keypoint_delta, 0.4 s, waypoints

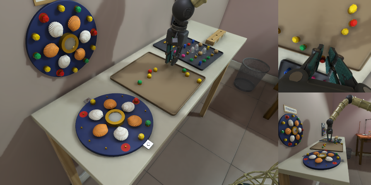R 187 472 745, -1 100 -1, -82 0 57, 18. Base. Camera 523, 4 69 73, 100 -6 0

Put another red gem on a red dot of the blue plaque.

R441466365487501510515501487
